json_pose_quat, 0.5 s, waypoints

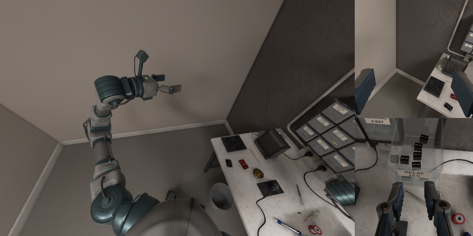R 430 -606 305, 47 -62 -63, -79 -62 2, 28. L 438 193 645, 82 -51 -26, -51 -86 7, 96. Base. Camera 68 27 906, 60 24 -76, 36 -93 0
{"right": {"position": [0.430, -0.606, 0.305], "rotation": [0.197, 0.814, -0.391, 0.382], "gripper": 0.028}, "left": {"position": [0.438, 0.193, 0.645], "rotation": [0.189, 0.769, -0.189, 0.580], "gripper": 0.096}, "base": [0.000, 0.000, 0.000]}

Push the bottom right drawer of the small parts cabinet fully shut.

{"right": {"position": [0.439, -0.620, 0.257], "rotation": [0.214, 0.776, -0.439, 0.400], "gripper": 0.075}, "left": {"position": [0.438, 0.193, 0.644]}}
